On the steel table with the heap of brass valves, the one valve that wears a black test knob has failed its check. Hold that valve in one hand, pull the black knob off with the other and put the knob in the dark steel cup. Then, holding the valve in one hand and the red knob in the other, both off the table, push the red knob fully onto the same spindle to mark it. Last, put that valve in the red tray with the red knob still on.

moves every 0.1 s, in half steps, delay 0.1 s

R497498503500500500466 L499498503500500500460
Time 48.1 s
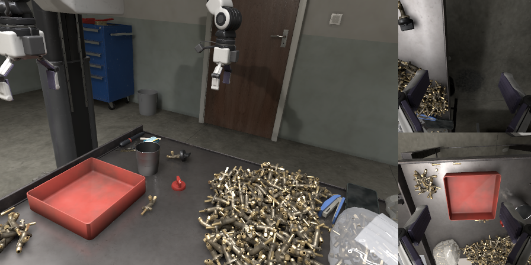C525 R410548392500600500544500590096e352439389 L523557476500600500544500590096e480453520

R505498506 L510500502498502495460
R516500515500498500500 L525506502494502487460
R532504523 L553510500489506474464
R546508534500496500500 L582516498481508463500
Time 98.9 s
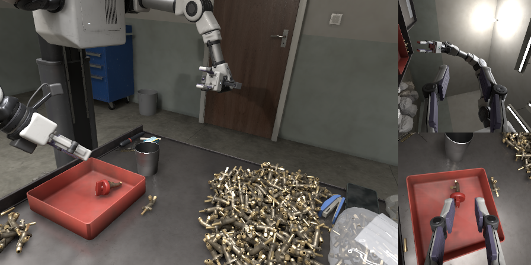C525 R435576383556570543577476440030e365474387 L506550473456472415509404527046e498496540

hold
hold
hold
hold
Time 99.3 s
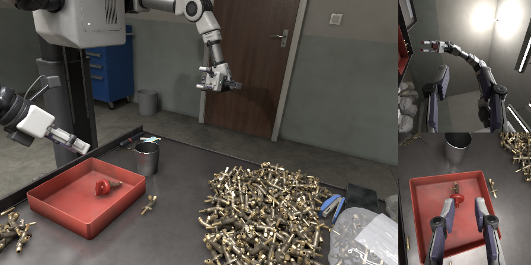C525 R435574383556570544577476441030e364474387 L507550473456472415510404527046e498496540

hold
R497494503
hold
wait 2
R497496503
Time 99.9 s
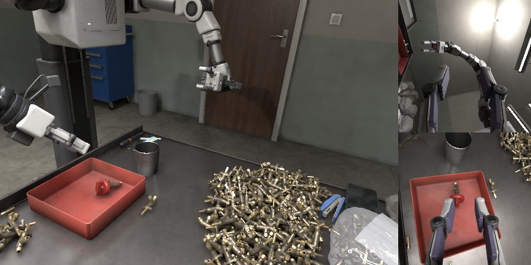C525 R435574383556570544577476441030e364474387 L506550473456472415510404527046e498496540

hold
hold
hold
hold
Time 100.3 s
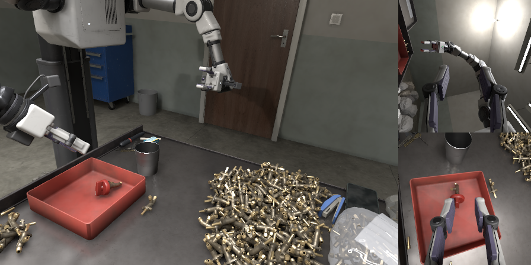C525 R435574383556570544577476441030e364474387 L507550473456472415510404527046e498496540

hold
hold
hold
hold
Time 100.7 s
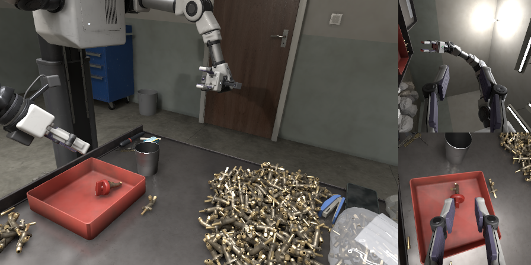C525 R435574383556570544577476441030e364474387 L507550473456472415510404527046e498496540

done
